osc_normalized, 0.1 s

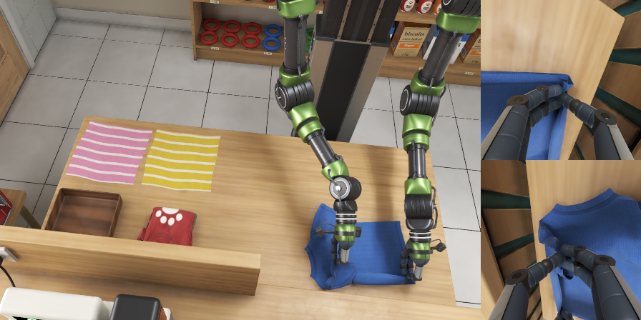R 587 13 72, 37 5 -93, -92 -12 -37, 0, tips 0 -4 141, 12 8 145, -12 6 144. L 592 240 35, 32 6 -95, 93 17 32, 0, tips 0 5 141, 12 -7 144, -12 -6 144. Base. Camera 1120 -280 1356, -56 -3 -83, -11 99 4

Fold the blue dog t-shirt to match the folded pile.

[-0.040, -0.004, -0.026, 0.006, -0.022, 0.003, 1.00, 0.000, 0.000, 0.000, 0.000, 0.000, 0.000, 0.000, 0.000, 0.000, -0.011, -0.004, -0.004, 0.004, -0.025, -0.008, 1.00, 0.000, 0.000, 0.000, 0.000, 0.000, 0.000, 0.000, 0.000, 0.000, 0.000, 0.000, 0.000]
